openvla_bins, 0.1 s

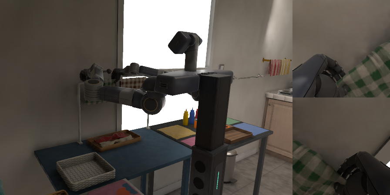R -238 -128 1741, -42 69 59, -53 -71 47, 15, tips 16 33 124, 21 64 126, 4 63 125, -13 60 122, -28 61 109. L -403 -109 1618, -33 68 65, 41 73 -55, 15, tips 16 -33 123, 21 -64 125, 4 -63 125, -13 -60 121, -28 -62 110. Base. Camera 706, 4 -98 -22

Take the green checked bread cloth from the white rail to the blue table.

129 127 127 128 128 128 0 128 128 128 128 128 128 128 128 128 128 128 128 128 128 128 129 127 127 128 128 128 1 128 128 128 128 128 128 128 128 128 128 128 128 128 128 128 128 128 128
